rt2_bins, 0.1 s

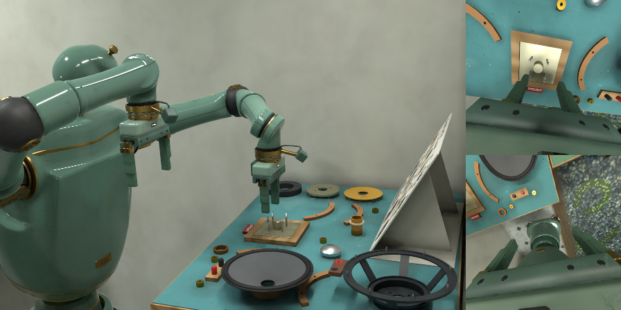R 405 -76 264, 0 0 -100, 0 -100 0, 110. L 530 248 90, -2 0 -100, 5 -100 0, 56. Base. Camera 1145 -1004 616, -48 84 -27, 88 48 -7

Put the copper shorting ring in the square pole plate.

0 128 128 128 128 128 128 0 120 114 127 128 128 115 124 128 128 128
